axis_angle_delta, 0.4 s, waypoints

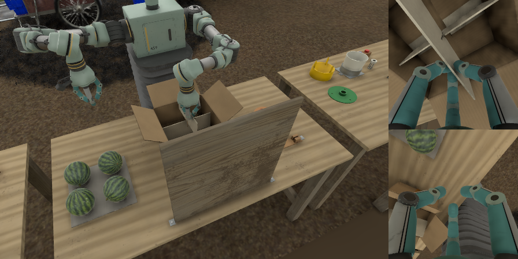R 405 -394 307, -1 0 -100, -100 -1 1, 28, tips 0 -22 147, 19 11 147, -19 11 146. L 528 -20 173, 0 5 -100, 1 100 5, 0, tips 0 9 146, 5 -4 146, -5 -4 146. Base. Camera 1257 -296 921, -63 25 -73, 39 92 -2

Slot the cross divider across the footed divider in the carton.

right position: 0.0 0.0 0.0; gripper: 2.8; thumb: 0.0 -0.1 0.0; index: 0.0 0.1 -0.1; middle: 0.0 0.1 0.0
left position: 0.0 0.0 -3.2; gripper: 0.8; thumb: 0.0 -1.6 -0.9; index: -1.8 1.2 -1.4; middle: 1.8 1.2 -1.4
base: 0.0 0.0 0.0
